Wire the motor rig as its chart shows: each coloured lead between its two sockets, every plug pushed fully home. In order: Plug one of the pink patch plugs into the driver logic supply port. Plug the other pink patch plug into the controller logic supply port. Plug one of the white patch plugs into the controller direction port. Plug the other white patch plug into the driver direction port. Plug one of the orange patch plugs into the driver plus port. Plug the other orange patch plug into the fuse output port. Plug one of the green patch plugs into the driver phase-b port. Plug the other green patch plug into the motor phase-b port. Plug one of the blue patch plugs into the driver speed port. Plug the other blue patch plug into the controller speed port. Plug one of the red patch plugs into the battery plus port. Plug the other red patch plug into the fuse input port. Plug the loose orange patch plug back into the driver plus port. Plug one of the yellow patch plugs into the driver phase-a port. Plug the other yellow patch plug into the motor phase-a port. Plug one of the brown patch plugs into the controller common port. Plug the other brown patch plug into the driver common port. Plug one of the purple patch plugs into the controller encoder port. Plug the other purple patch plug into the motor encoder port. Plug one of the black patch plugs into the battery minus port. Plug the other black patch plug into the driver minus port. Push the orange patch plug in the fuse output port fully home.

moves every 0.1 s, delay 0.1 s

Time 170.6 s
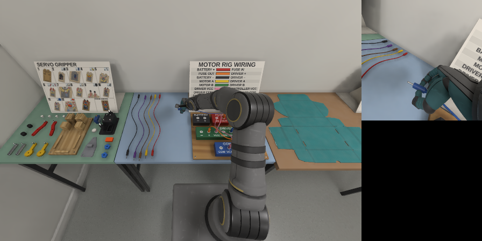C552 R503649394468595504497495600003t515526590i516545592m506537554e544561307 E500552

R534436475526481481500t500504498i501494497
R543451468530478480500t500505498e506464442
R549466464532475480500t500506497i501493496m500501499e503471446
R550477462532474481500t501507496i501492495e502479454
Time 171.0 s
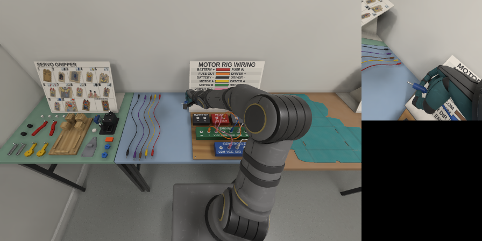C552 R515632387485595529472468591002t515526590i516545592m506537553e546548290 E500552

R550483461531472481500t501508496i501491495
R550486461530471482500
R550489462528469482500
R550491462527467483500
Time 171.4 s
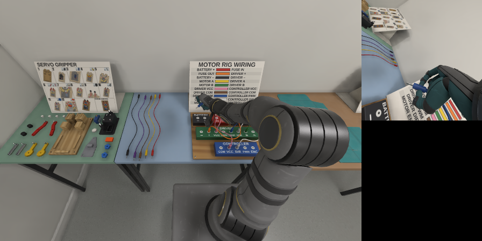C552 R531626376491583555440451563002t514527590i518544592m506538553e548545280 E500552

R550494461525466482500
R550496461523465482500
R551499460521465480500
R553502459520465479500
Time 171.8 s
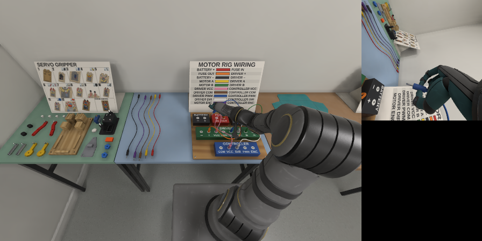C552 R545624365483569571414454524002t514527590i518544592m506538553e553545279 E500552

R555504458519466477500
R558507456519467475500
R561511454518468474500
R565517452518470474500
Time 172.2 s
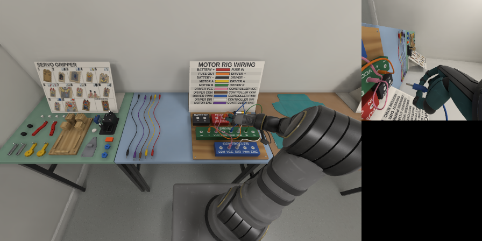C552 R562625352474558577404478484002t514527590i518544592m506538553e561548281 E500552

R561528455514475478500
R550541463509484486500
R534548475
R518546486501497497500t503507497
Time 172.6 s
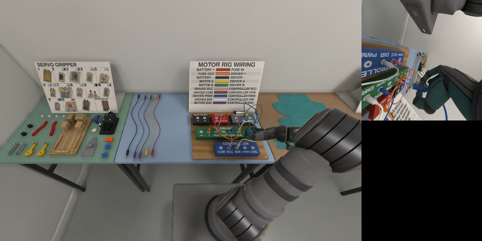C552 R578635340467554578408499462002t514527590i518544592m506538553e570553284 E500552

R508534494
R502520498
Rt502506497i500492495
Rt502503499i499495497
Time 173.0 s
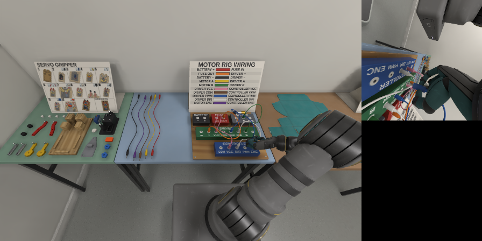C552 R580643338467554578408500461002t515527590i517544592m506538553e575557287 E500552

Rt501502499i499496498
hold
Rm500499501
hold
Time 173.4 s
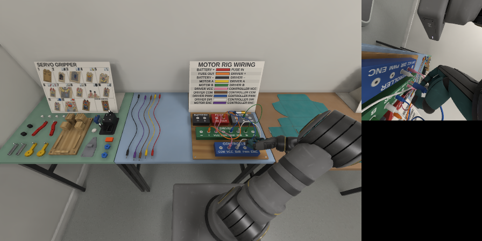C552 R580644338468554577408500461003t516526590i516545592m506538553e575557287 E500552

R500504501501500499500
R500512501503500498500
R499520501504500497500
R499525501505500496500
R499524501504500496500e512510503
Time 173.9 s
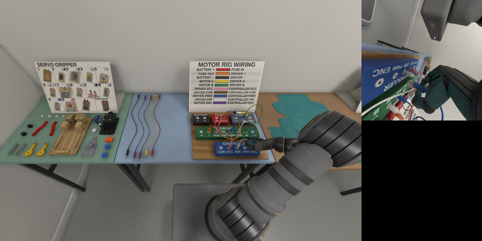C552 R580647338469553579408503461002t516526590i516545592m506537553e577559288 E500552

R499519501e510508501
R500513500e507506501
R500509500
R500506500
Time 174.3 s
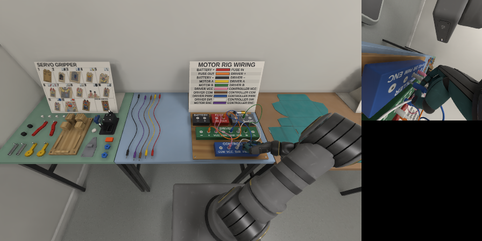C552 R580653339470551581408507461002t516526590i516545592m506537553e579561289 E500552

R500506500
R500505500
hold
hold
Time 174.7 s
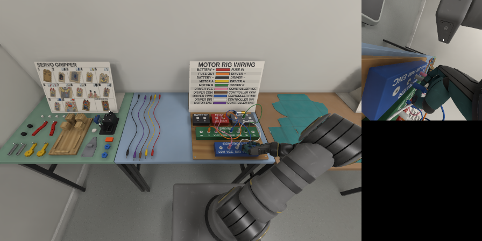C552 R580655338470551581408507461002t516526590i516545592m506537553e580562289 E500552

R500501501
Rt499503499i501494497
Rt499504498i501494496
Rt500505498i502493496m500501499
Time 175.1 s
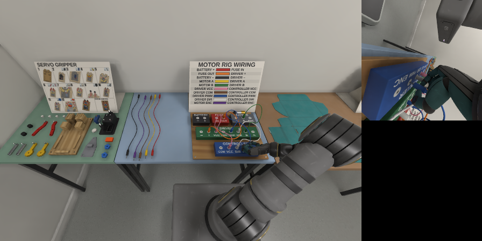C552 R580655339470551581408507461002t515526590i516545592m506537553e580562289 E500552

Rt501506497i502492495
Rt500503499i501495497
R500502501499500500500t500507497i499491495m500500501
R501504501497501500500t501512494i500488492
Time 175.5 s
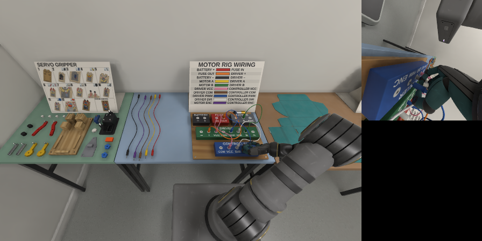C552 R580655339470551580408507461003t515526590i518544591m506538553e580562289 E500552

R500507501494501499500t501513493i501487491
R501510501493502499500t502514493i501487491m500500499
R500512501493501499500t502515492i503486490m500500499
R501514500t503517491i504485489
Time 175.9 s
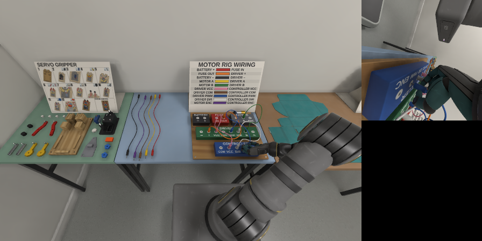C552 R580657339471555578408506462002t514527590i516544591m506538553e580562290 E500552

R501514500
hold
Rt504517491
hold
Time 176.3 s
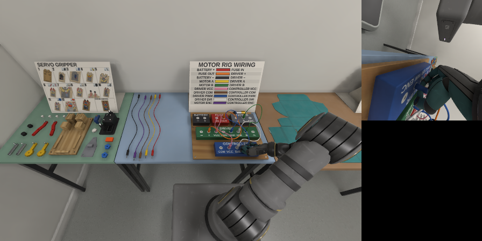C552 R580660339472558576408505462001t512527589i516544590m506538552e580564292 E500552

hold
hold
R502504499500498500500t504513494i502489494
R502502499500496500500t502504498i501496498m500500501
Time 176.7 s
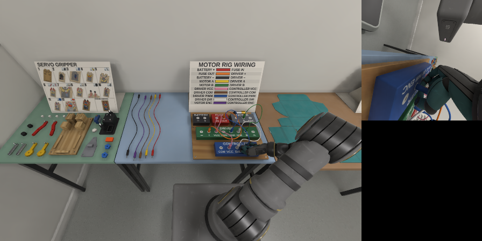C552 R580660339472558576408505462000t511528590i516543590m506538551e581564292 E500552

R502501499500494500500t500499500i500501500
R502500499500494500500t500499500
R502500500500498500500t500498499i499501499
R502500500500502501500t501498499i500501499
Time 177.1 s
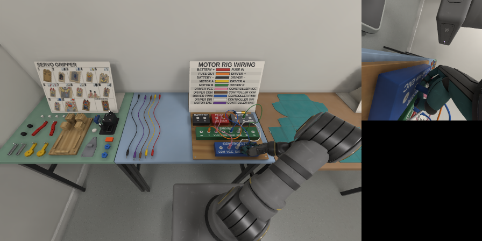C552 R580660339468559574410505457004t510526590i516545590m506539552e580564293 E500552

R501500500500505501500t501494500i499507500m500500502
R501498499500506500500t502492500i498512500m500497504
R502494496t502494501i498513501m500498509
R503488492t502500500i499507501m500497509
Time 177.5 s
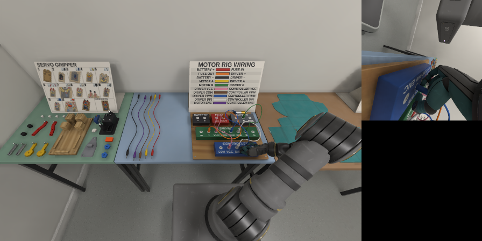C552 R580659338471559576408505462015t512518590i515556590m506536556e580563291 E500552

R505476486500501500500t502503500i500501501m500500508
R504462483m500501503
R493449485495501500500t501502500
R477443490489502499500
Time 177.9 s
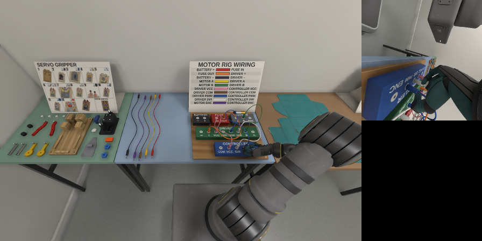C552 R581650333473559576407505463013t514521590i514557591m506537562e575557286 E500552

R455450496483504498500
R436462501479505497500
R424474504476505496500
R418482506474505496500
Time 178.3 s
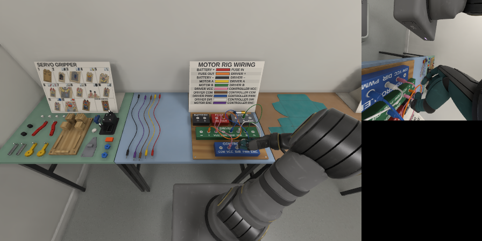C552 R565637333478574564406501467012t514522590i515557591m506537562e557545277 E500552

R417486506473506496500
R416488506471506496500
R416492507470507496500
R415495508469507495500
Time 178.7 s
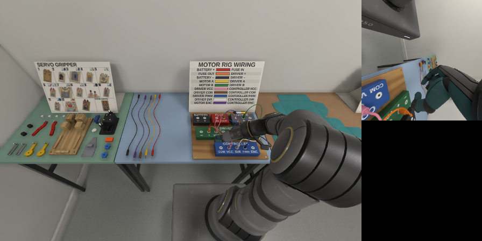C552 R543633333485589543404497473012t514522590i515557591m506537562e547543270 E500552

R415501509469507495500
R415506509469507495500
R416511509469507496500
R416515510469508496500
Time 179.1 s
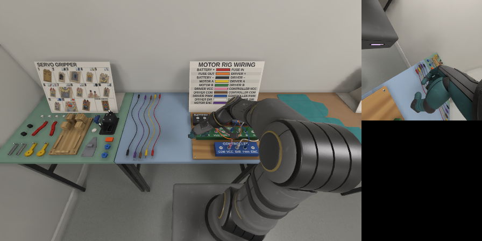C552 R514634335494600508402495483012t514522590i515557591m506537562e543543276 E500552

R416519511470508496500e497523563
R417522511471507496500
R418525510472507496500
R421530509474506497500
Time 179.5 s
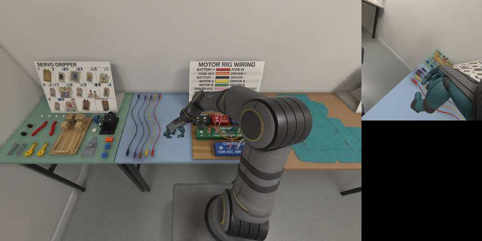C552 R492639337498598480401496491012t514522590i515557591m506537562e542548290 E500552

R429542506476506497500
R441554502479506497500
R460561498483505498500
R478561496489503499500e484547533
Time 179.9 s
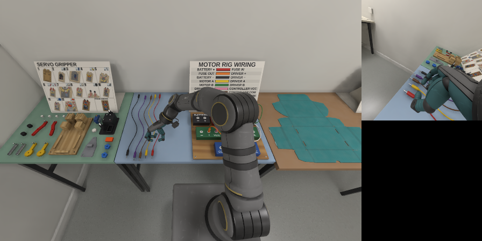C552 R469654337501588453400500498012t514522590i515557591m506537562e531566312 E500552

R491551496494502500500e492536523
R498537496e497524515
R500522497e499513508
Re500506504
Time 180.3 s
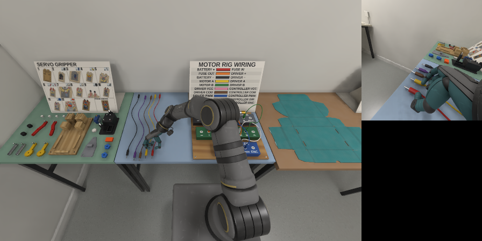C552 R466667336500586448400500499012t514522590i515557591m506537562e529576318 E500552

hold
hold
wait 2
R502503496
R502507493
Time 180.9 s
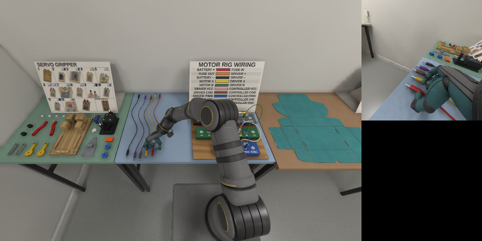C552 R466669336500586449400500500012t514522590i515557591m506537562e529577318 E500552

R502508493
R503507495
R504505498
R506504499
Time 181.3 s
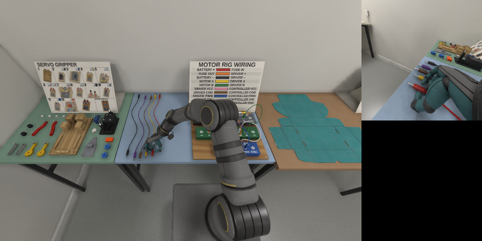C552 R467671334500586448400500500012t514522590i515557591m506537562e529577319 E500552

R507504500
R506505500
R504505500
R502505500
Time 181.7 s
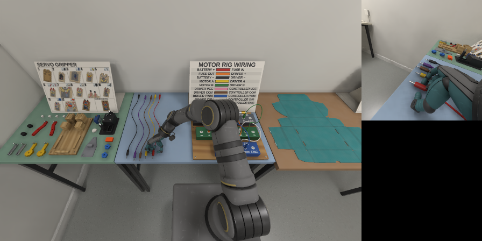C552 R468672333500586449400500500012t514522590i515557591m506537562e530577319 E500552

hold
hold
hold
Rm499500501
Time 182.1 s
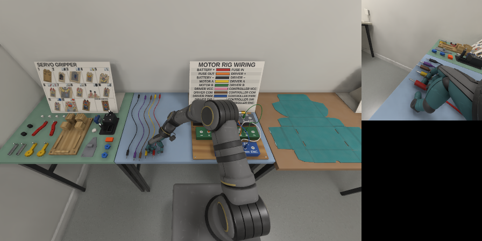C552 R469673334500586449400499500012t515522590i515556591m506537562e530578319 E500552

Rt500501501i500498501
Rt500504501i500496501
hold
Rt500504500i500501500
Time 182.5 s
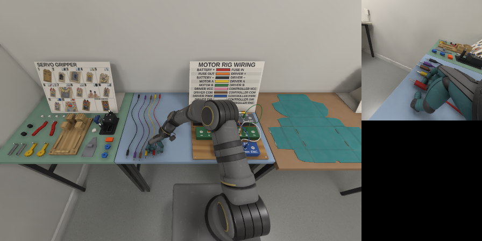C552 R469673334500586449400499500011t515523590i515555591m505537562e530578319 E500552

Rt499503500
hold
Rt499502500
Rt499502500
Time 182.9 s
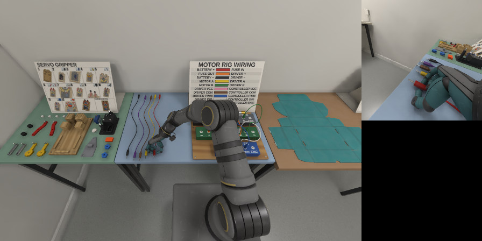C552 R469673334500586449400499500007t516527590i515555591m505537562e530578319 E500552

Rt499502500
Rt499502500
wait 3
Rt499498500i500499500m501500500
Rt499502499i500495499m501500498
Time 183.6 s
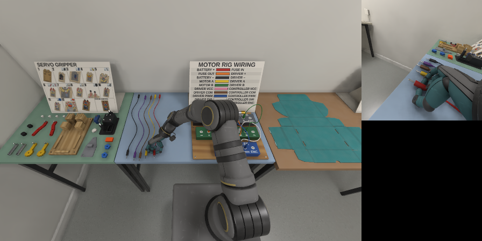C552 R469673334500586449400499500005t516529590i515555591m505537562e530578319 E500552

Rt500505497i501492497m500500497
R501501500t500507497i501492497
R501497500t500507497i501493497m500500497
R500491500t500506498i501495498
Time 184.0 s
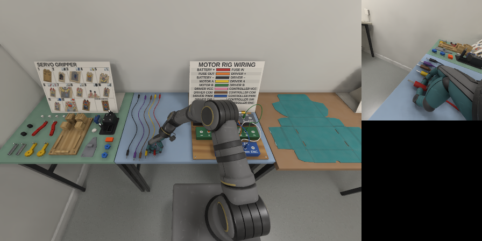C552 R469673334500586449400500500000t516531589i515550590m505537559e530578319 E500552

R500483500t500505499i501496499m500500497
R500477500t500502500i500498500
R501481500t500501500i500499500m500500497
R501488500
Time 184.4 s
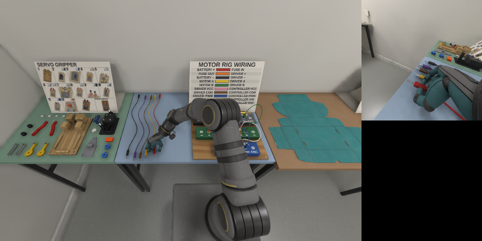C552 R469668334500586449400500500001t515531590i515551591m505537556e530574317 E500552

Rt500503499i500497499m500500498
Rm500501498
hold
hold
R501486500t500505498i501494498
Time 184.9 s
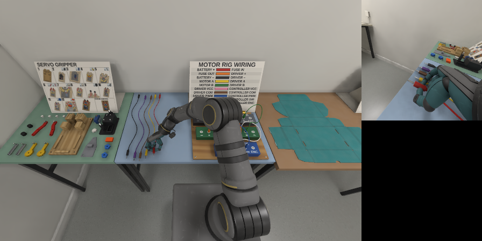C552 R469667334500586449400500500001t515531590i515551591m505538553e530574317 E500552

R502471500t501507497i502492497e506483490
R510452501e511471481
R521440502t501508496e516465474
R537434503t501510495i501491495e520462469
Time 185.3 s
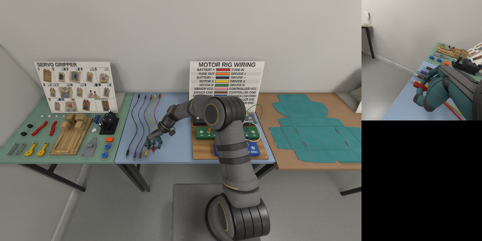C552 R470658334500586449400500500000t515531590i516550591m505538553e533566312 E500552

R549435504t501511494i501489494e523463466
R558439505501502499500t502513493i502488493e524464462
R562443506504506499500t502514492i502486492
R560448505512513499500t503516491i504485491
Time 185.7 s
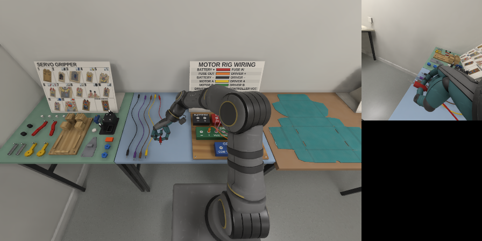C552 R482640335499586449400499500000t515532589i515550591m505538553e538557304 E500552

R555453504520521500500t503516490i504484490
R549459504527525499500t503517490
R545463505531527499500
R542466508533526497500
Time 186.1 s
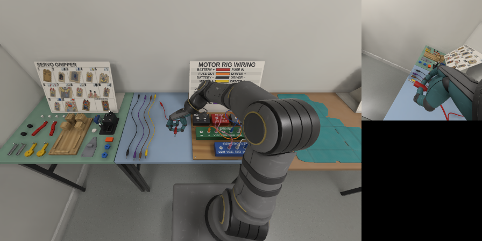C552 R500624337491595470402497522000t515532589i515550591m505538553e542544277 E500552

R540468511534525495500
R539471516535524492500
R538475521535522489500
R537483530534522485500
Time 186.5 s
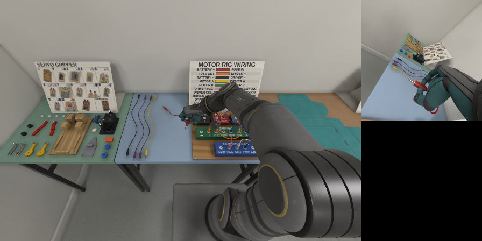C552 R511615342492600504410490543000t515532589i515550591m505538553e538542259 E500552

R534493538532522482500t502515492i503485491m500500499
R527506544530522478500t503516491i504484490
R520515544527523477500
R513520534519520478500t502516490e523496522
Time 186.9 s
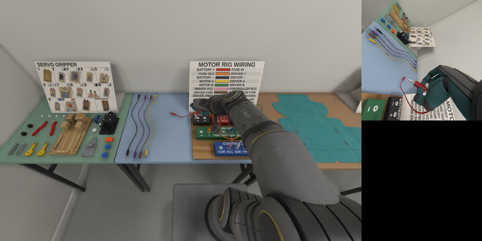C552 R523612355517589542422487561000t516532589i515550591m505538552e536543250 E500552

R509519523513517482500e525496525
R506517514508513486500e518497525
R503513512507511488500e507498524
R501511512507510490500e498499524
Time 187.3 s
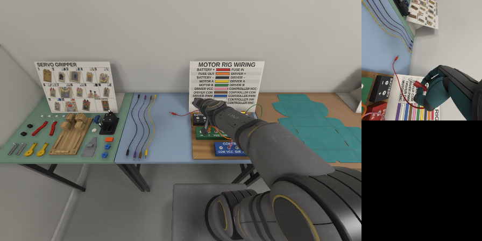C552 R527617363541577549432491572000t515532589i515550591m505538552e542542257 E500552

R503513514508513488500t502513493i503487492
R507517517509520484500t501508496i502491495m500501499
R511521521511527480500
R514522524511532478500t501510495i502489494
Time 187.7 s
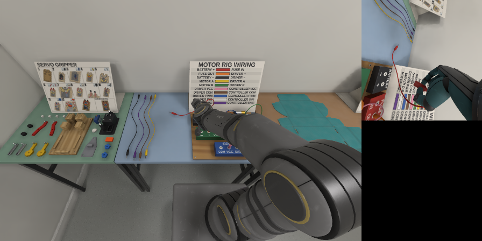C552 R529621367559566547443492582000t516532589i515550591m505538552e539542269 E500552

R518522528511534479500t501513493i502487492m500499501
R520522535510534481500t502514492i503486491
R520528537509528485500t502516490i503484490
R517539535506519490500t503517490i502484489
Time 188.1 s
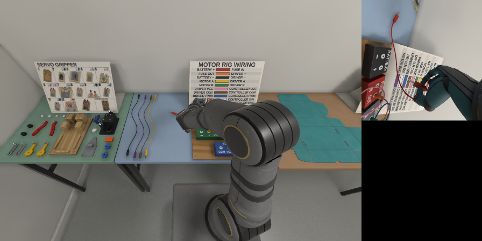C552 R535626374582548531469492595000t515532590i517550591m505538552e532547286 E500552

R513545527
R509542517
R505532509
R502519503
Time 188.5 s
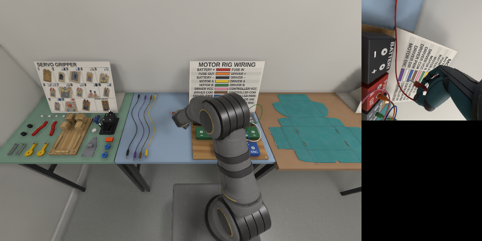C552 R539639384590539518485489598000t515532589i515550591m505538552e525561305 E500552

R501509501t502513493i503487492
Rt501509496i502491495m500501499
Rt501507497i501493496
hold
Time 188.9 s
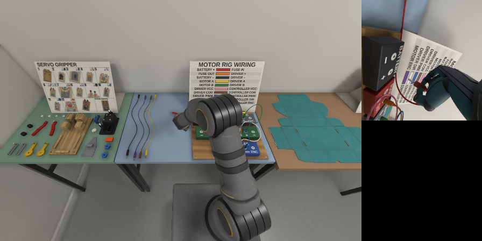C552 R539643384590539519485489598000t516532590i515550591m505538552e524563306 E500552

Rm500500501
hold
hold
R501509500498500497500
R500517499497500495500
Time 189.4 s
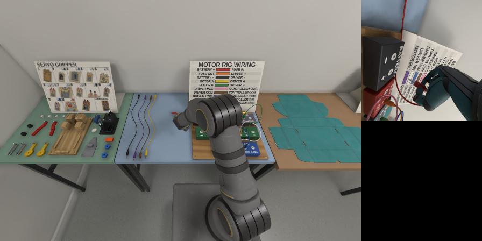C552 R540643384590539519484489598000t516532590i515550591m505538553e524563306 E500552

R500525499495500492500
R499526500495500492500
R499522500496500494500
R500516500
